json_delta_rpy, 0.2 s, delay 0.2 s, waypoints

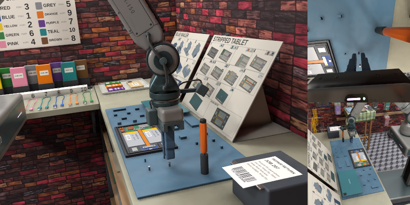R 545 -101 44, 0 0 -100, 6 -100 0, 13. Base. Camera 406 -747 359, 17 95 -28, 98 -19 -8

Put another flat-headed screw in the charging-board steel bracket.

{"arm": {"position": {"x": 0.2, "y": 0.3, "z": -13.4}, "rotation": {"roll": -0.3, "pitch": -0.3, "yaw": 0.5}}}
